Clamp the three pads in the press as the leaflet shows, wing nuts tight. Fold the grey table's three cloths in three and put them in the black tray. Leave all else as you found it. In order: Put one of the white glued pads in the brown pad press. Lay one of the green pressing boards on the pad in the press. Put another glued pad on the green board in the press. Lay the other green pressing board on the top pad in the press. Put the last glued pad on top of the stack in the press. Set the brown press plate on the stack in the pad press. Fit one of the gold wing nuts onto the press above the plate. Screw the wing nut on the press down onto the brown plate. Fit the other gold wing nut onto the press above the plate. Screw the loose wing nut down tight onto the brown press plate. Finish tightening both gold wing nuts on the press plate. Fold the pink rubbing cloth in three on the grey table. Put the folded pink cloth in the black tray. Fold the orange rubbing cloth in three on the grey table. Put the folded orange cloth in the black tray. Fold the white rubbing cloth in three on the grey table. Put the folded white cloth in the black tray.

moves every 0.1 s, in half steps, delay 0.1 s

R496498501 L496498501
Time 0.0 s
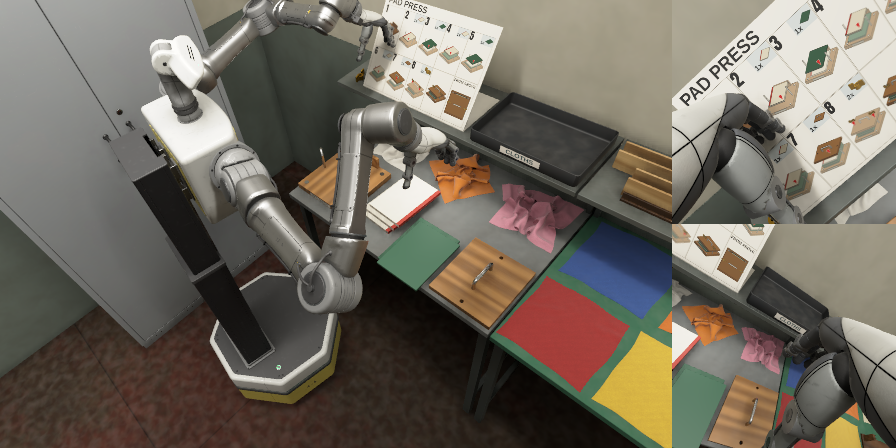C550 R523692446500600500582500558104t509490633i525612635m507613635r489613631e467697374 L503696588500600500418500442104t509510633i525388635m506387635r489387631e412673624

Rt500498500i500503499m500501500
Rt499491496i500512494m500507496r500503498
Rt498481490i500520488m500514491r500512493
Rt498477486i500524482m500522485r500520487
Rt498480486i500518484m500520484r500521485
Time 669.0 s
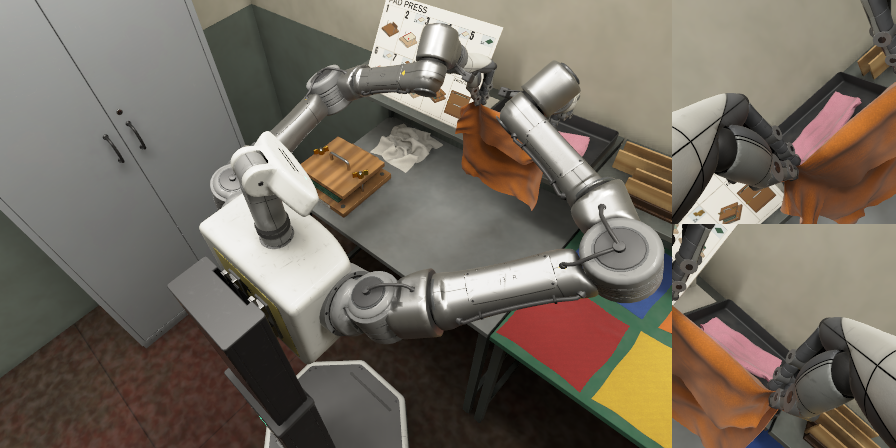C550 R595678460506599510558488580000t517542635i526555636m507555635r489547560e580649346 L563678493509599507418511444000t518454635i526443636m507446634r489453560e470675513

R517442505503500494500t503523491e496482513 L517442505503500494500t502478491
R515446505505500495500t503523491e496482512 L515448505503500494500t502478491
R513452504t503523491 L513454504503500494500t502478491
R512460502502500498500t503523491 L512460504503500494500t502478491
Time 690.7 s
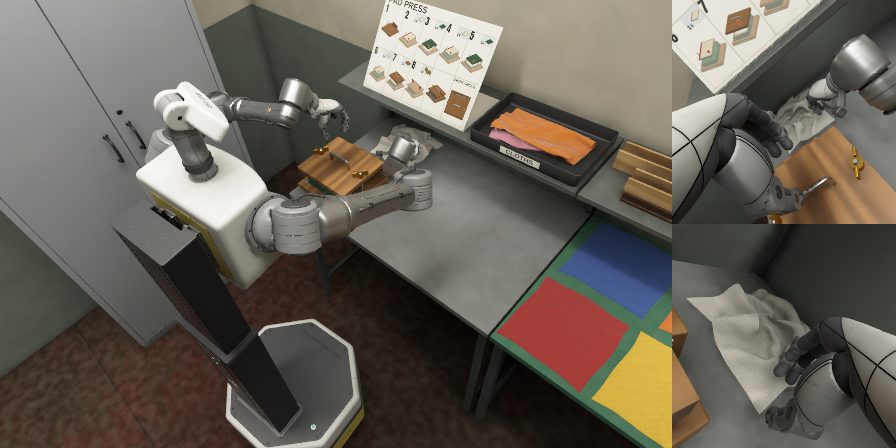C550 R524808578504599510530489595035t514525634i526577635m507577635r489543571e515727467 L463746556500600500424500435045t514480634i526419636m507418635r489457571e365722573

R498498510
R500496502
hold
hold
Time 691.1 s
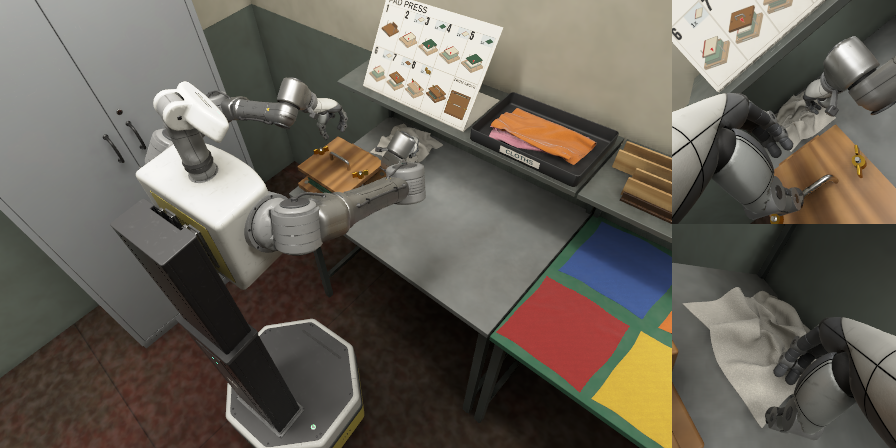C550 R524808581504599510531490595035t514525634i526577635m507577635r489543571e514727469 L462746556500600500424500435045t514480634i526419636m507418635r489457571e364722573

hold
hold
R499498494 L501500496
hold
R501498494 L503498496
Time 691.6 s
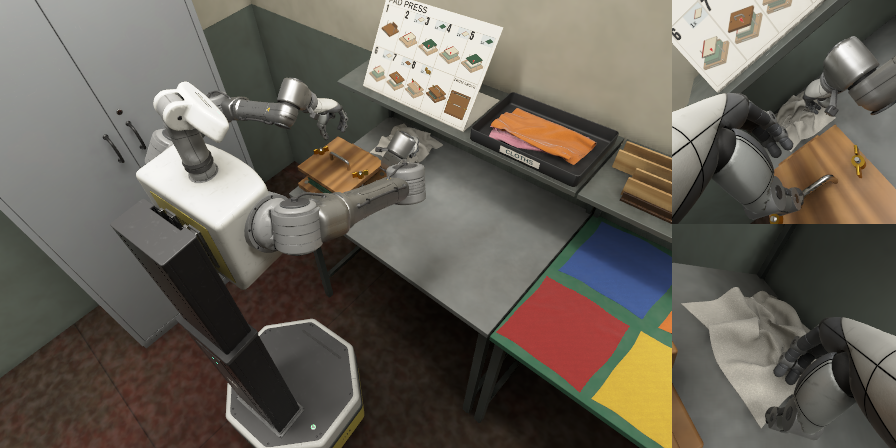C550 R524808580504599510531489595035t514525634i526577635m507577635r489543571e514727469 L462746556500600500424500435045t514480634i526419636m507418635r489457571e364722573

L501498496
hold
hold
R494504499498500502500
R491510503493500503500
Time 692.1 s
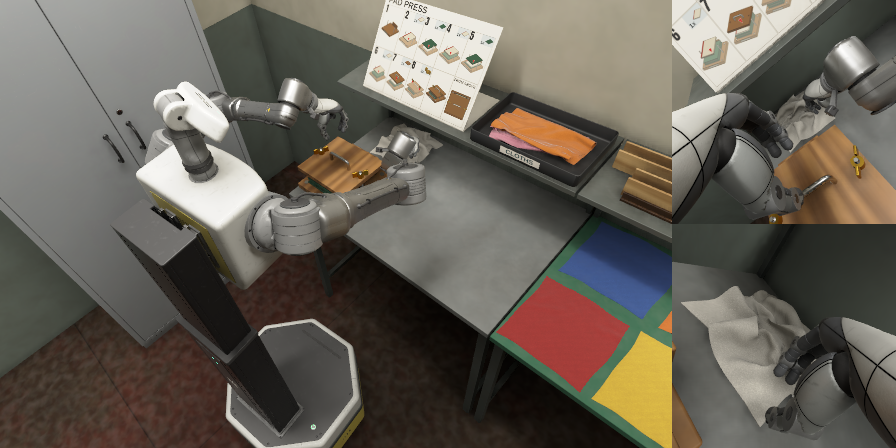C550 R524809580504599510531490595035t514525634i526577635m507577635r489543571e513727469 L463746556500600500424500435045t514480634i526419636m507418635r489457571e364722573

R493512503491500503500
R498510502491500503500
R498510498491500503500
R498510498494500501500e471492528
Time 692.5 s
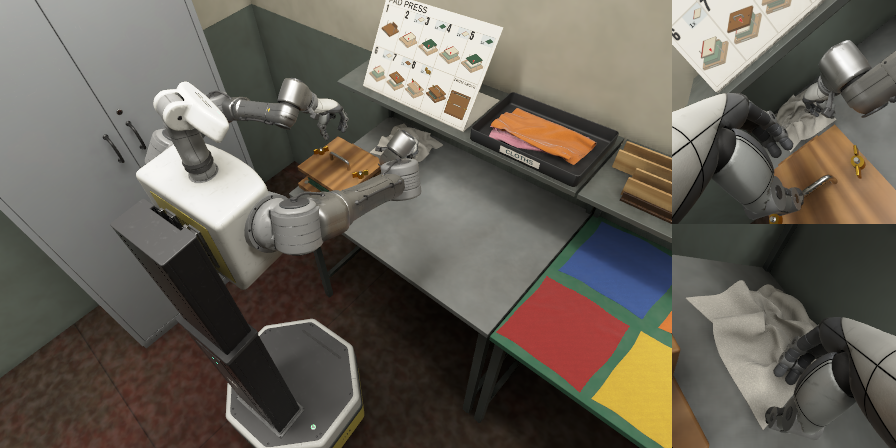C550 R523812581501600504531496595035t514525634i526577635m507577635r489543571e509725474 L463746556500600500424500435045t514480634i526419636m507418635r489457571e364722573

R499508496496500501500e476496522
R501502496
R499502496498500500500
hold
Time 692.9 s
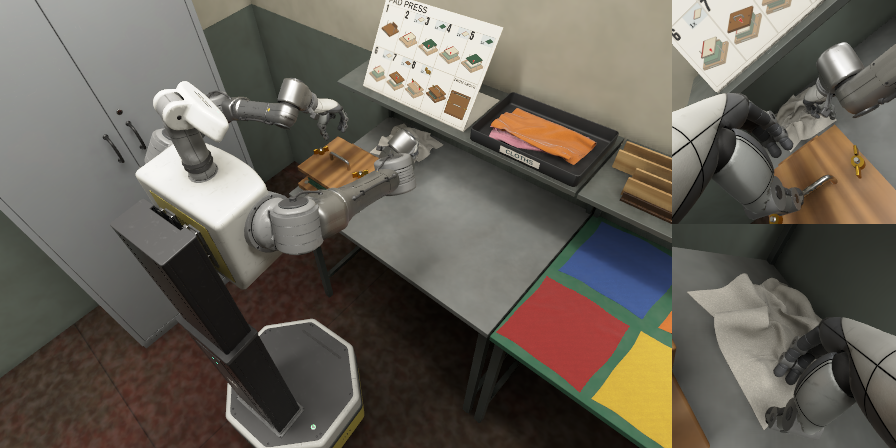C550 R524813581500600501531499595035t514525634i526577635m507577635r489543571e507724477 L462746556500600500424500435045t514480634i526419636m507418635r489457571e364722573

hold
R497500493
L500498498
hold
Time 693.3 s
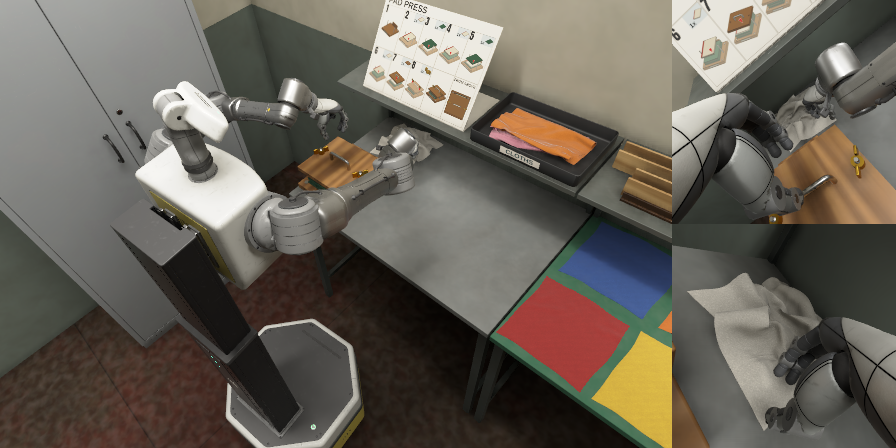C550 R523813581501600500531499595036t514525634i526576635m507577635r489543571e506724477 L463746556500600500424500435045t514480634i526419636m507418635r489457571e364722573

Rt500501500i500499500m500499500
R499502494t501505500i500496500m500495500
hold
Ri500496500m500495500
Rt501504500i500496500m500495500
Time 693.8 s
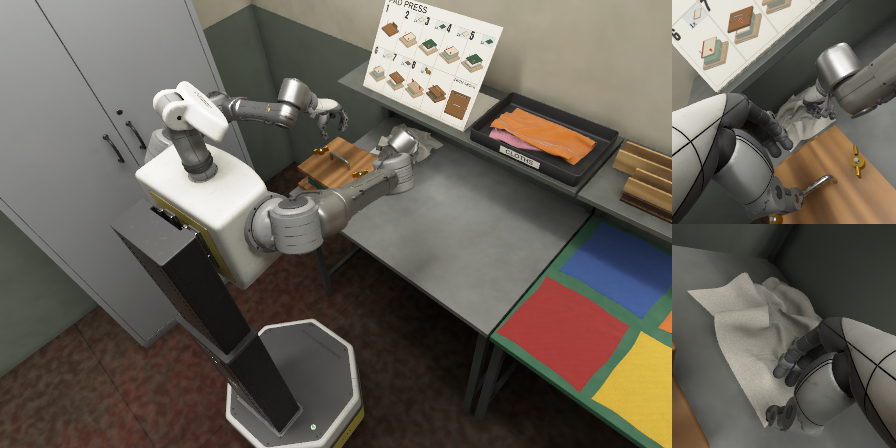C550 R524813581501600500531499595028t515529634i526573635m507572635r489543571e506724477 L463746556500600500424500435045t514480634i526419636m507418635r489457571e364722573

Ri500496500m500495500
Rt501503500i500496500m500495500
Rt501504500i500496500m500495500
Ri500496500m500495500
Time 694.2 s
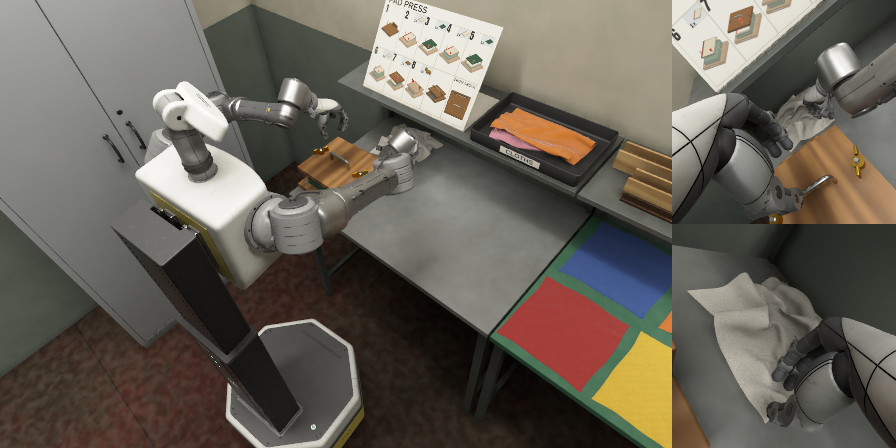C550 R524813581501600500531499595020t515531634i526568635m507566635r489543571e506724477 L463746556500600500424500435045t514480634i526419636m507418635r489457571e364722573

Rt501504500i500496500m500495500
Rt501504500i500496500m500495500
Ri500496500m500495500
Rt501504500i500496500m500495500
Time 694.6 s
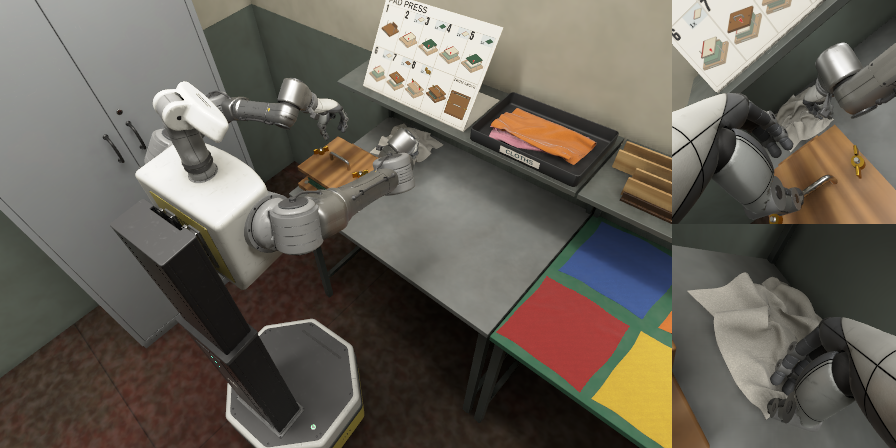C550 R524813581501600500531499595010t516536634i526563635m507560635r489543571e506724477 L463746556500600500424500435045t514480634i526419636m507418635r489457571e364722573

Rt501504500i500496500m500495500
Ri500496500m500495500
Rt501504500i500495500m500495500
Rt501505500i500495500
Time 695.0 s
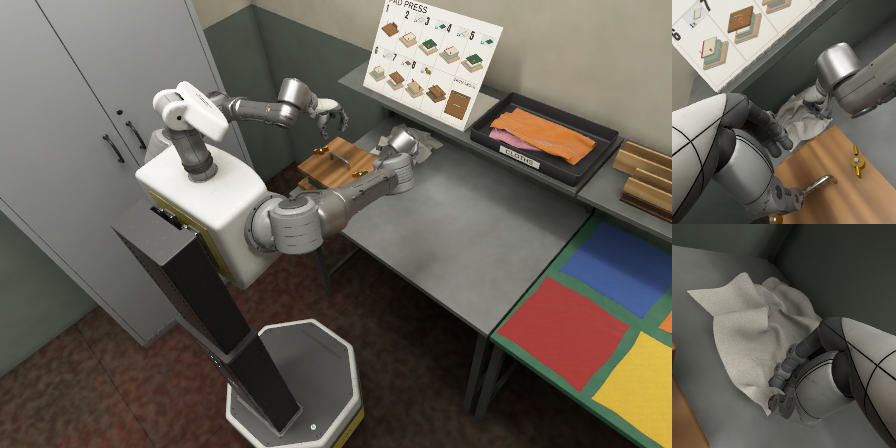C550 R524813581501600500531499595003t517538634i526559635m507555635r489543571e506724477 L463746556500600500424500435045t514480634i526419636m507418635r489457571e364722573

Ri499494500m500496500
Rt500503499i499496499m500498499
Rt501511497i498494498m499494497r500500499
Rt502520494i497492497m498490495r500500497
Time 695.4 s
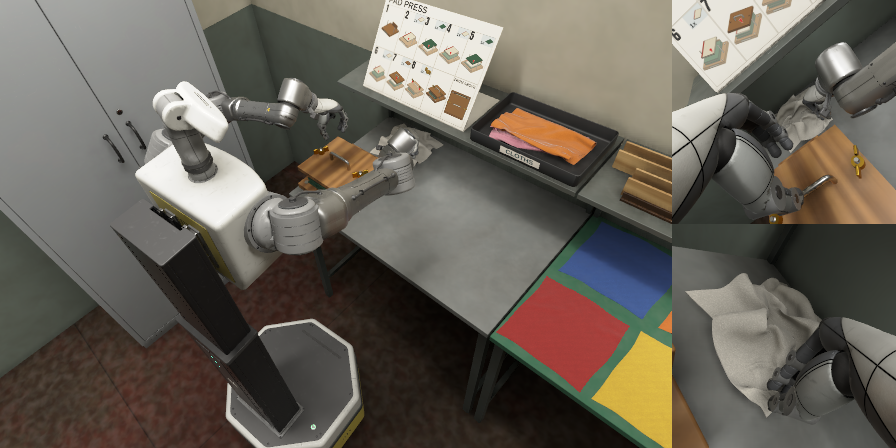C550 R524813582501600501531499595000t516537635i526554635m507554636r489543571e506724477 L463746556500600500424500435045t514480634i526419636m507418635r489457571e364722573

Rt503526491i497491496m498488494
Rt503525491r500500497
Rt503525491r500500497
Rt503525491r500500497
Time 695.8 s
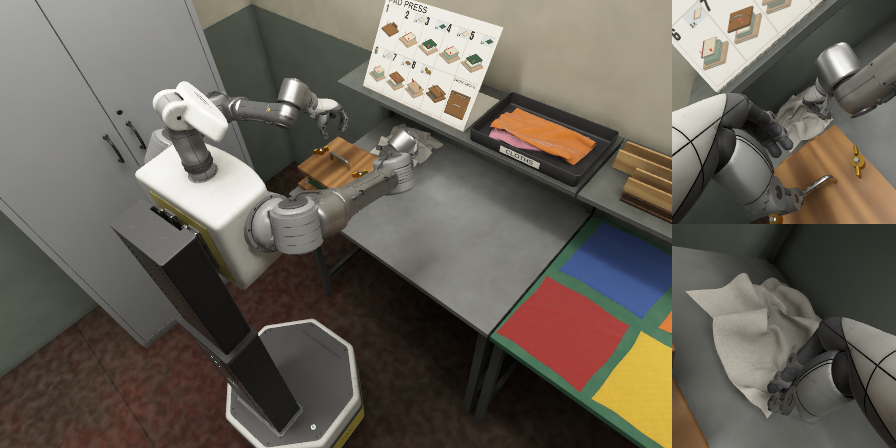C550 R524813582501600500530499595000t516538635i525552635m506553636r489543568e506724477 L463746556500600500424500435045t514480634i526419636m507418635r489457571e364722573

R502500490504502499500t503525491r500500497
R506494487509504497500t503525491r500501497
R513490482511504498500t503525491r500501497
R519488481511504496500t503525491i498492497r500501497
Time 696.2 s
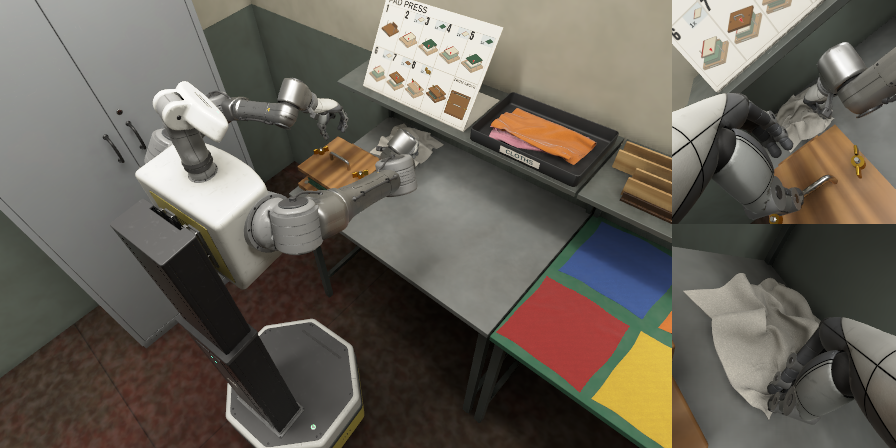C550 R524813581502600503532497595000t516538635i525551635m506552636r489544564e509725475 L463746556500600500424500435045t514480634i526419636m507418635r489457571e364722573

R524490478511504496500t503525491r500501498
R530492477511504498500t503525491
R535496473511506498500t503525491r500502499
R537498474511506498500t503525491
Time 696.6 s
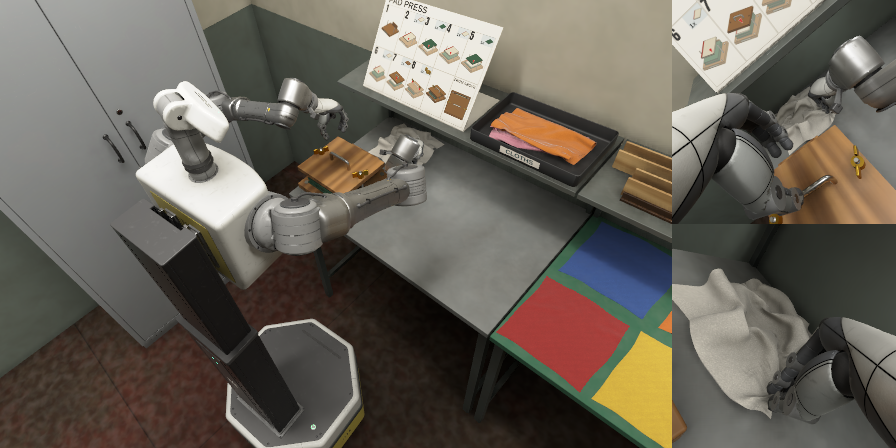C550 R530811577505599511535488593000t516539635i525552635m506551636r489545561e516729465 L463746556500600500424500435045t514480634i526419636m507418635r489457571e364722573

R537500474509506497500t503525491
R535498475509506497500t503525491
R532496477509506497500t503525491e508514479
R526498480507504497500t503525491e505512483
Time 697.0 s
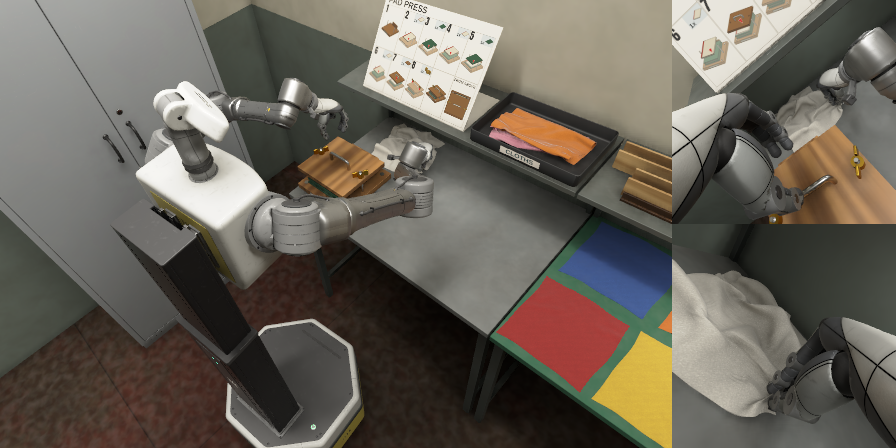C550 R538811573508598516539482590000t517539635i526552635m506552636r489547560e519732459 L463746556500600500424500435045t514480634i526419636m507418635r489457571e364722573

R516498489505502497500t503525491e499510494
Rt503525491
Rt503525491
Rt503525491
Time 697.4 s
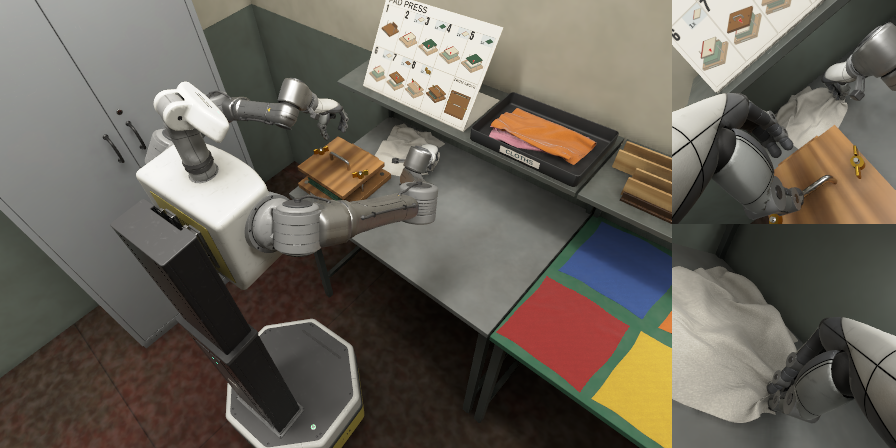C550 R541811571509598519539479589000t517539635i526552635m506552636r489547560e520733457 L463746556500600500424500435045t514480634i526419636m507418635r489457571e364722573

Rt503525491
Rt503525491
Rt503525491i497491496 B500496499
Rt503525491 B499484496
Rt503524491 B497467492
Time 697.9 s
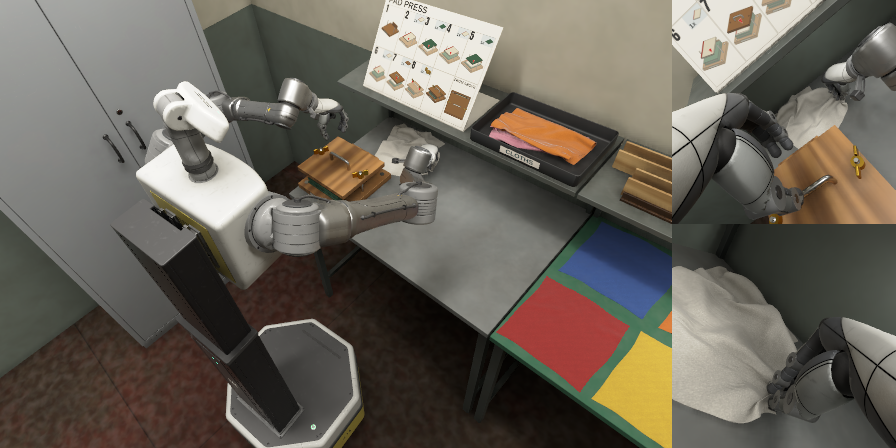C550 R542811571510598519540479589000t517540635i526553635m506552636r489547560e522733455 L463746555500600499424500436045t514480634i526419636m507418635r489457571e367722571

Rt503524491 B496455489
Rt503524491 B495451487
Rt503524491 B496455488
R494496501t503524491 B497467492
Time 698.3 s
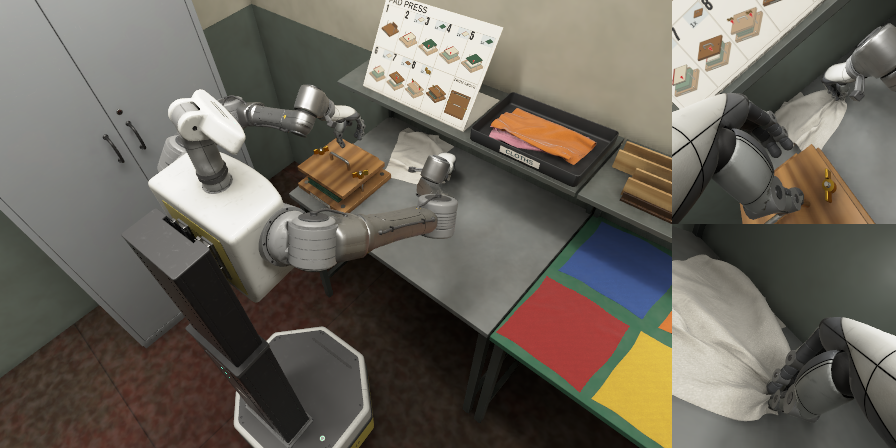C550 R561811552510598519543479588000t517540635i526553635m506552636r489547560e536733437 L482746539500600500421500438045t514480634i526419636m507418635r489457571e385722558

Rt503524491 B499485496
Rt503524491
Rt503524491
Rt503524491
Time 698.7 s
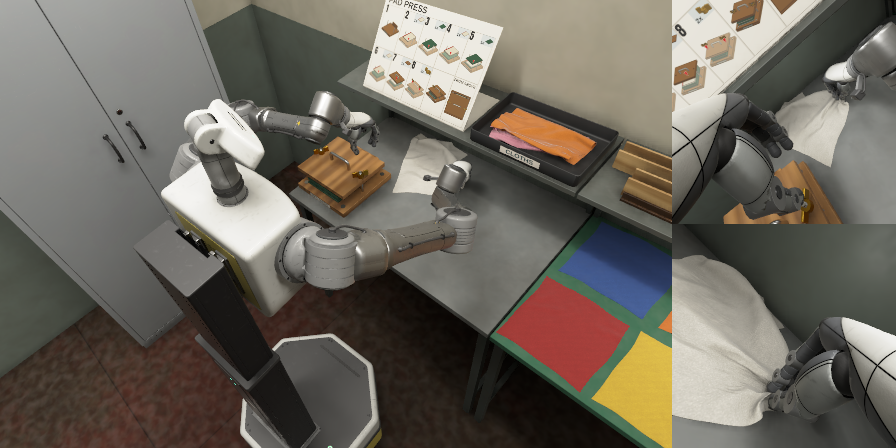C550 R565811547510598518543479588000t517540635i526553635m506552636r489547560e539733433 L486746535500600500421500439045t514480634i526419636m507418635r489457571e388722556

Rt503524491
Rt503524491
Rt503524491
Rt503524491
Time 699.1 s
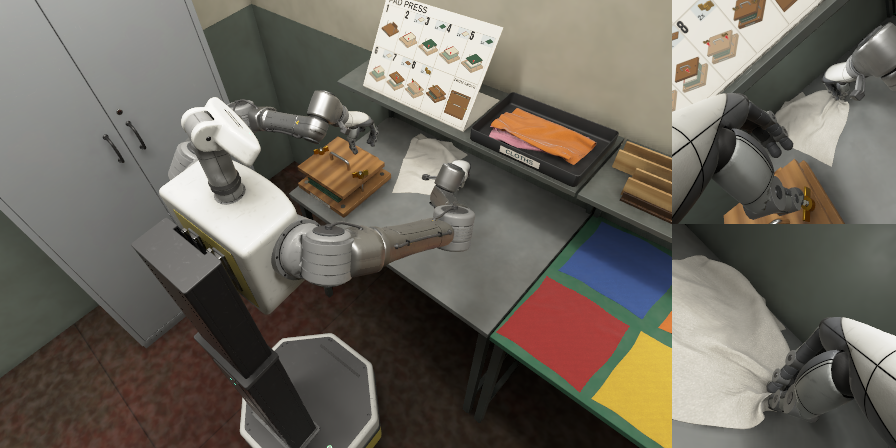C550 R566811546510598518544479588000t517540635i526553635m506552636r489547560e539733433 L486746534500600500421500439045t514480634i526419636m507418635r489457571e389722556

Rt503524491
Rt503524491
Rt503524491
Rt503524491 B500499500
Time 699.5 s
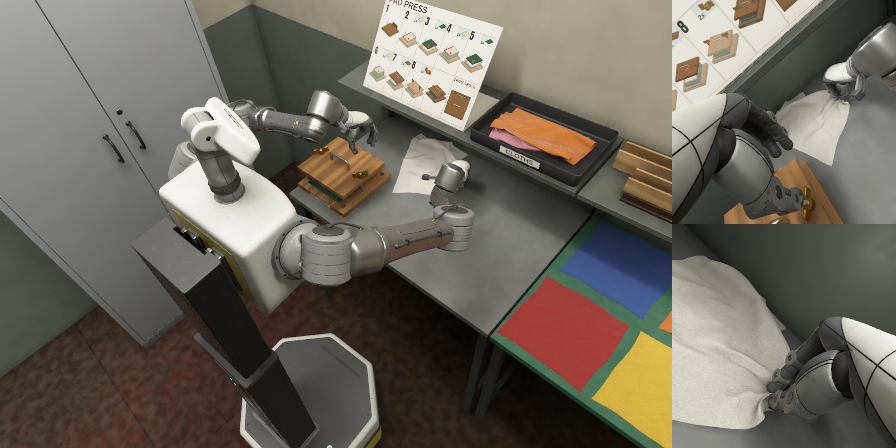C550 R565811547510598518543479588000t517540635i526553635m506552636r489547560e539733433 L486746535500600500421500439045t514480634i526419636m507418635r489457571e389722556

Rt503524491 B499492498
Rt503524491 B498478494
Rt503524491 B496463491
Rt503524491 B495450488
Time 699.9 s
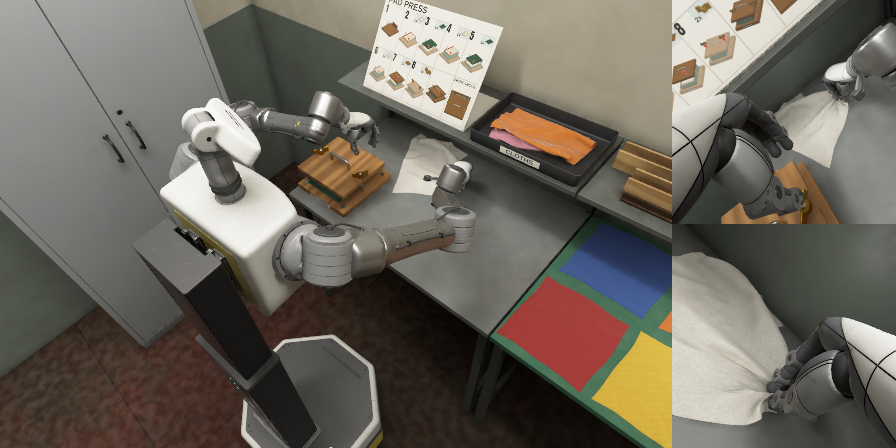C550 R570811542511598518544479587000t517540635i526553635m506552636r489547560e545733425 L490746531501600499420500440045t514480634i526419636m507418635r489457571e397722550

Rt503524491 B494443486
Rt503524491 B494441485
Rt503524491 B495446486
Rt503524491 B496454488
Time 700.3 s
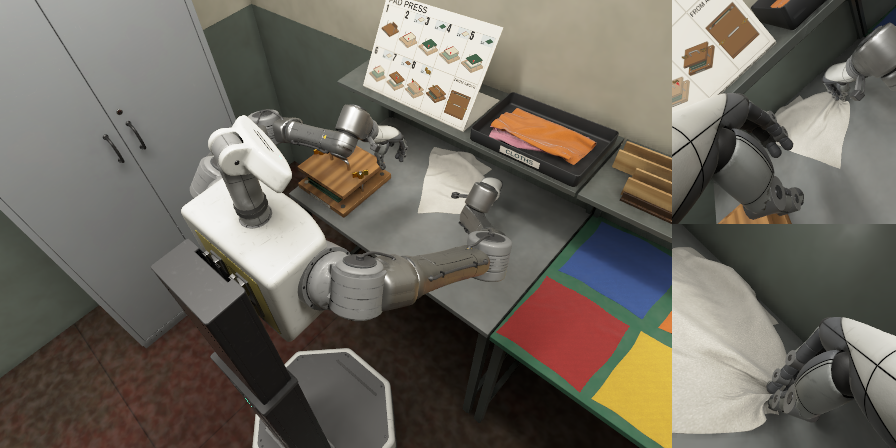C550 R592811516511598518548479585000t517540635i526553635m506552636r489547560e561733402 L512746508500600500418500443045t514480634i526419636m507418635r489457571e418722533

Rt503524491 B497467492
Rt503524491 B498482496
Rt503524491
Rt503524491
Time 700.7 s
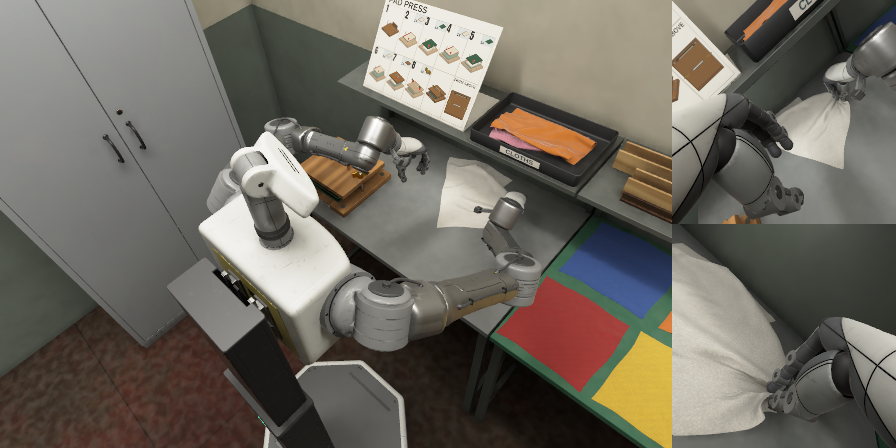C550 R602811504511598518550479584000t517540635i526553635m506552636r489547560e567733393 L522746497500600500417500445045t514480634i526419636m507418635r489457571e425722526

Rt503524491
Rt503524491
Rt503524491
Rt503524491
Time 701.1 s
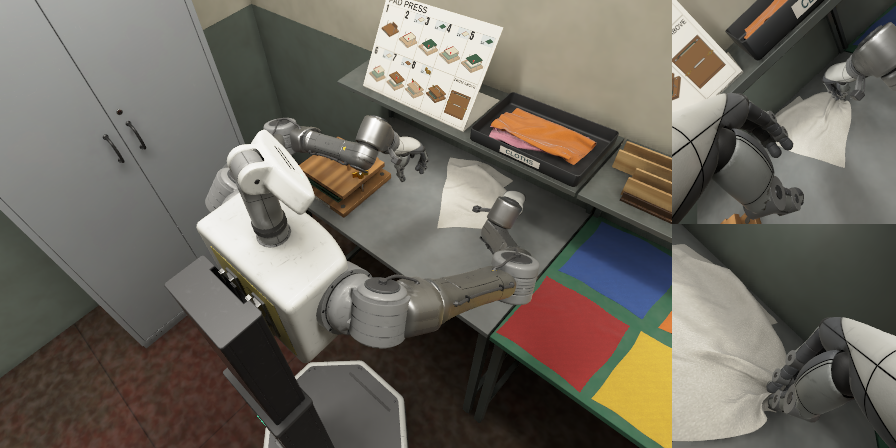C550 R601811505512598518549479584000t517540635i526553635m506552636r489547560e567733393 L521746498500600499417500445045t514480634i526419636m507418635r489457571e425722526

Rt503524491
Rt503524491
Rt503524491
Rt503524491
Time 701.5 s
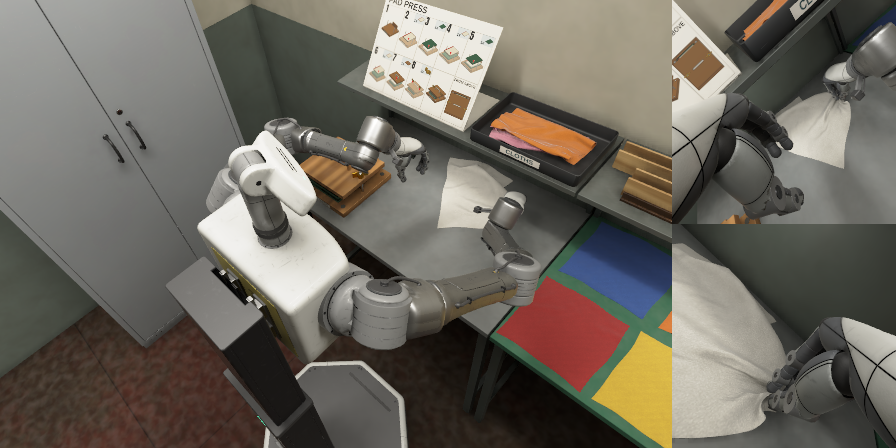C550 R601811504511598518549479584000t517540635i526553635m506552636r489547560e567733393 L521746498500600500417500445045t514480634i526419636m507418635r489457571e425722526

Rt503524491
Rt503524491 L502506498500498500500t500502500i500498500m500498500
Rt503524491 L508524499500494500500
Rt503524491 L518546501500490500500
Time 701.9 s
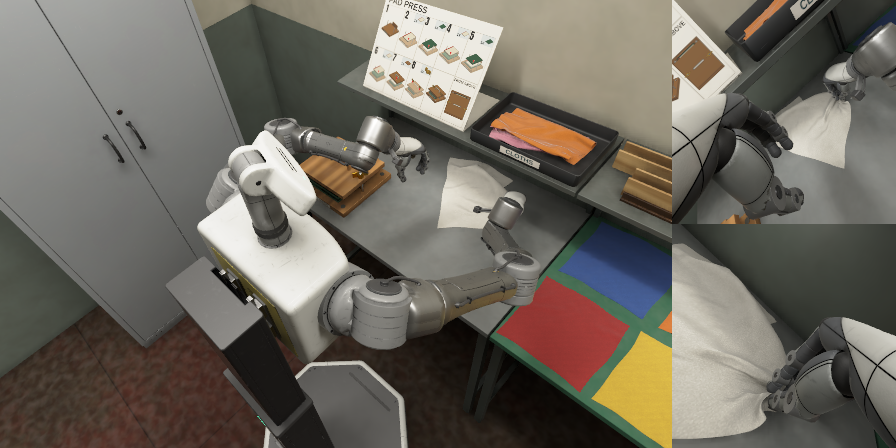C550 R601811504512598518549479584000t517540635i526553635m506552636r489547560e567733393 L522747498500600499417500444047t513481634i526418636m507417635r489457571e426723525

Rt503524491 L526562504500486500500t500501500
Rt503524491 L530572505500484500500
Rt503524491 L532578503502482498500
Rt503524491 L532582503502480498500
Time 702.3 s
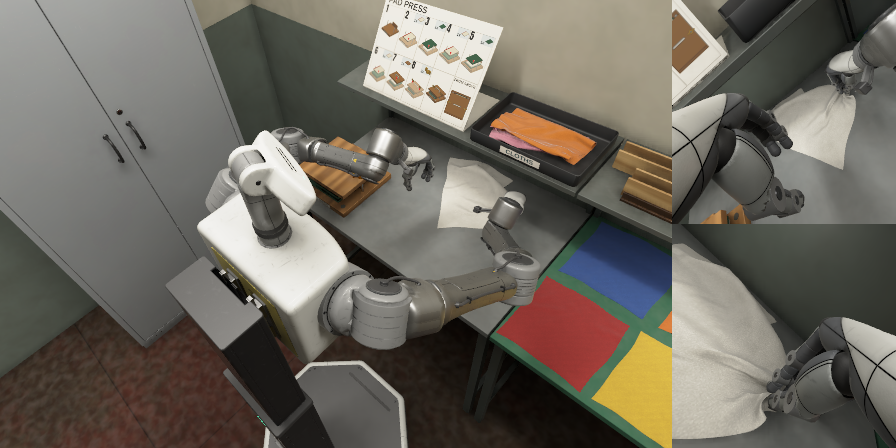C550 R601811505512598518549479584000t517540635i526553635m506552636r489547560e567733393 L527760500499600499423499436049t513482634i526417636m507416635r489457571e430732521

Rt503524491 L534584504500480498500e527542470
Rt503524491 L534586506500480498500e528540468
Rt503524491 L533586508502480498500e530540465
Rt503524491 L535584508502482498500e531538463
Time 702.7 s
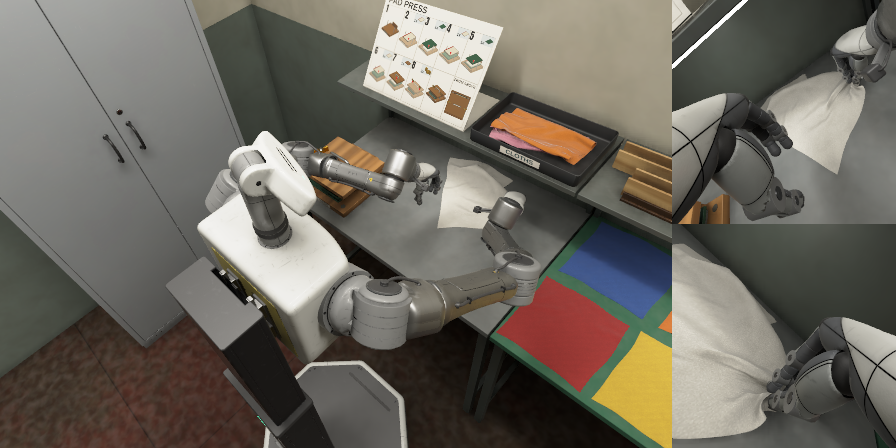C550 R601811504512598518549479584000t517540635i526553635m506552636r489547560e567733393 L534778501500600499433499425049t513482634i526417636m507416635r489457571e436741514

Rt503524491 L538580513502484498500e532532465
Rt503524491 L540574517502486498500
Rt503524491 L539566519503488496500
Rt503524491 L535558520503490496500
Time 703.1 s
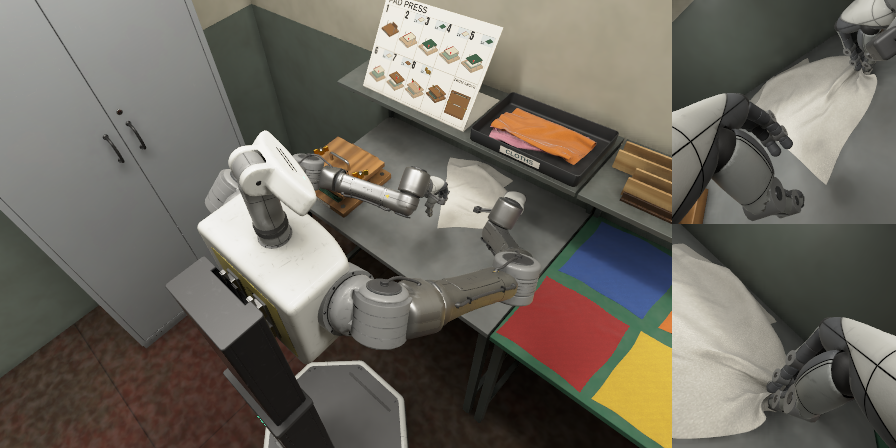C550 R601811504511598518549479584000t517540635i526553635m506552636r489547560e567733393 L543795504499600500442499418049t513482634i526417636m507416635r489457571e442747507

Rt503524491 L530552517503492496500
Rt503524491 L524546514502492498500
Rt503524491 L519540509500494498500
Rt503524491 L511532506501496496500e517506485
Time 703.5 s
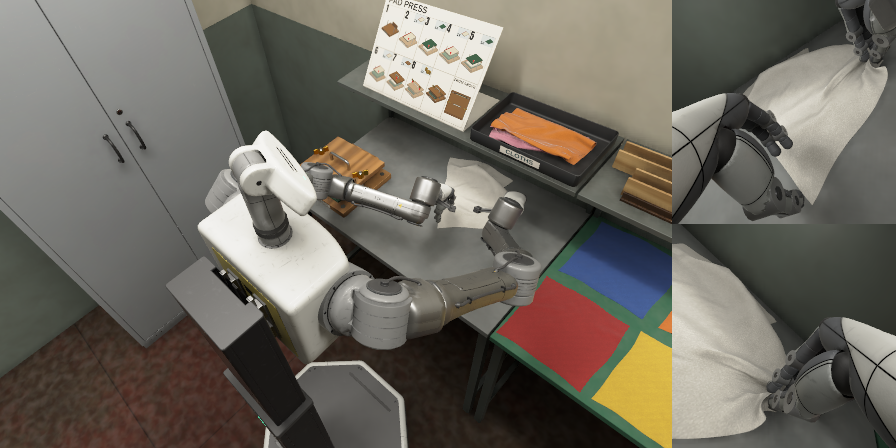C550 R601811504511598518549479584000t517540635i526553635m506552636r489547560e567733393 L549806508500600501447501415049t513482634i526417636m507416635r489457571e448750502

Rt503524491 L503526505e510504491
Rt503524491 L502518502500498498500
Rt503524491
Rt503524491
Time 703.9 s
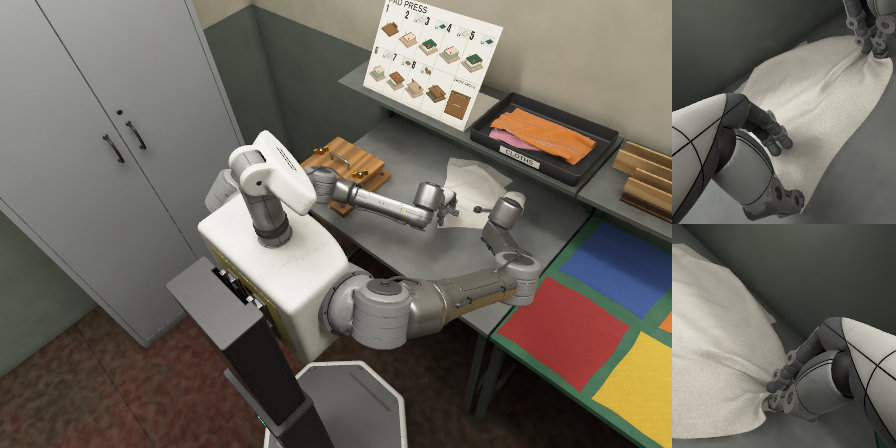C550 R601811504511598518549479584000t517540635i526553635m506552636r489547560e567733393 L550811509501600501449501414049t513482634i526417636m507416635r489457571e448751500

Rt503524491
Rt503524491
Rt503524491 L498500500502500500500
Rt503524491 L495506503
Rt503524491 L495508503502500498500
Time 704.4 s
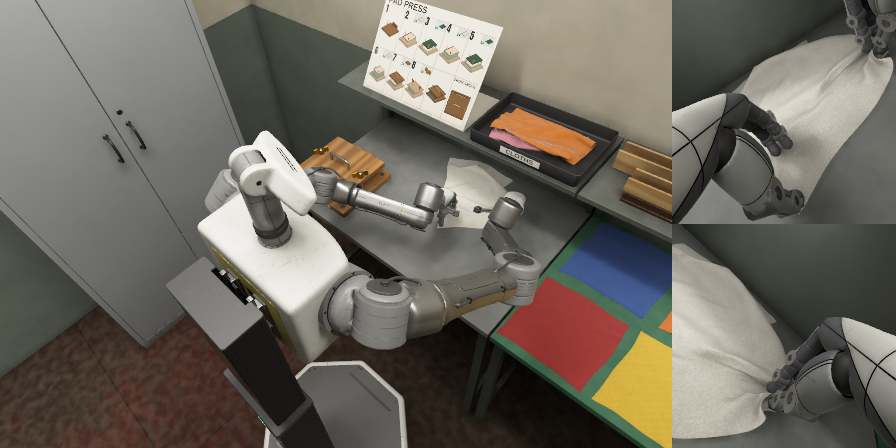C550 R601811504511598518549479584000t517540635i526553635m506552636r489547560e567733393 L550811509501600501449502414049t513482634i526417636m507416635r489457571e448751500

Rt503524491 L495508503
Rt503524491 L498508500
Rt503524491 L498506500
Rt503524491 L498504498
